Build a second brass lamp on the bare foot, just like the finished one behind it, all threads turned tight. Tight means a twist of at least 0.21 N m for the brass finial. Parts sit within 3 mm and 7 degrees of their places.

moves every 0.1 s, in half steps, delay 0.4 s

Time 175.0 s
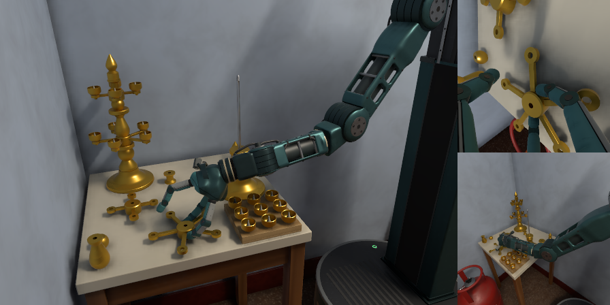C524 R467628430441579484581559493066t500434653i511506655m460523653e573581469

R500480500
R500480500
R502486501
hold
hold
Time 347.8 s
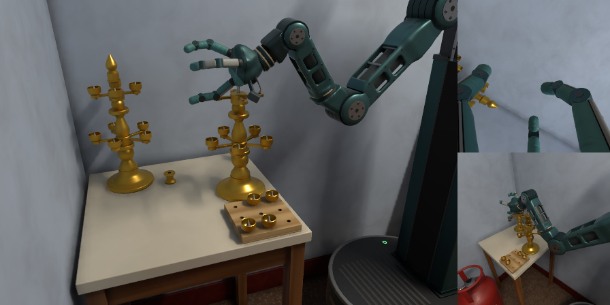C524 R478539451405496470509402484087t500422653i519511652m452528652e576574480

R496504498 B541500500
B551500500
B552500500
B546500500
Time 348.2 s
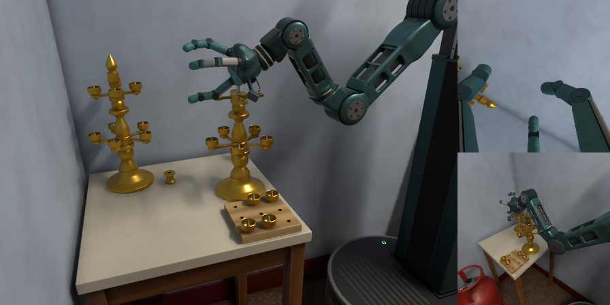C524 R476538451405496470510402484087t500422653i519511652m452528652e572574479

B532500500
hold
hold
hold
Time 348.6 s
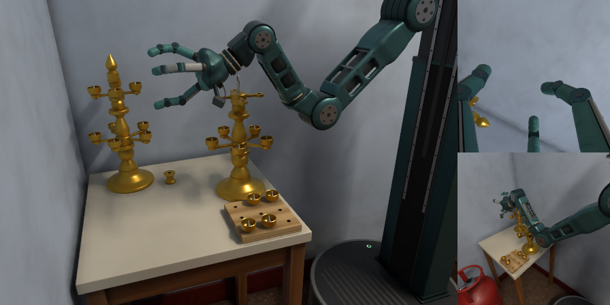C524 R454540444405497470509402483087t500422653i519511652m452528652e553574473

hold
hold
hold
hold
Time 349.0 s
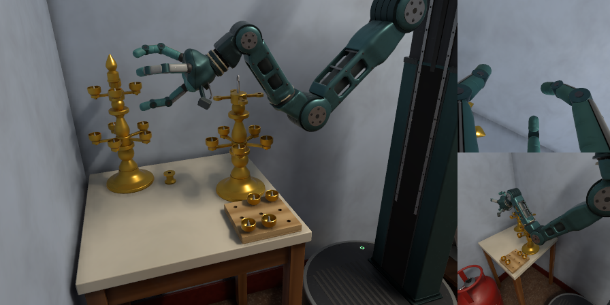C524 R452539443405496470509402483087t500422653i519511652m452528652e549574472

hold
R510496508490504498500
R514496516478506496500
R521492528462512493500
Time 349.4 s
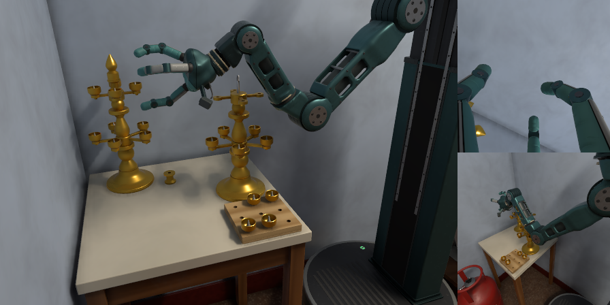C524 R451540443405496470509402483087t500422653i519511652m452528652e549574472

R529488539450516491500
R537486545444516489500
R537486547442516487500
R535488549440516485500
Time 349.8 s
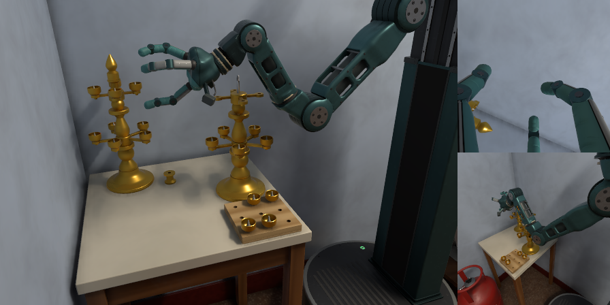C524 R455538448403494477505400502087t500422653i519511652m452528652e550575474

R533492551440516485500
R527496553442516483500
R521502554442514481500
R513510552442514477500
